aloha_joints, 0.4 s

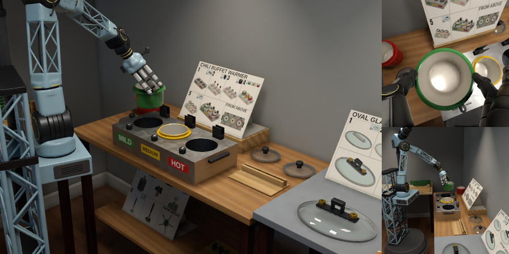R joints -94 11 -60 122 -22 28 146, 582 299 290, 53 -2 -85, -4 -100 0, 128, tips 0 -78 176, 30 125 156, 0 74 178, -30 125 156. Torso joints 462. Base. Camera -287 -1910 1066, 41 82 -39, 90 -44 0
[-1.639, 0.188, -1.046, 2.134, -0.381, 0.495, 2.553, 0.84, 0.000, -0.078, 0.176, 0.030, 0.125, 0.156, 0.000, 0.074, 0.178, -0.030, 0.125, 0.156, 0.462, 0.000, 0.000, 0.000]

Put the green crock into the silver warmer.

[-1.652, 0.142, -1.092, 2.294, -0.493, 0.347, 2.558, 0.74, 0.000, -0.040, 0.177, 0.030, 0.125, 0.156, 0.000, 0.016, 0.174, -0.030, 0.125, 0.156, 0.462, 0.000, 0.000, 0.000]
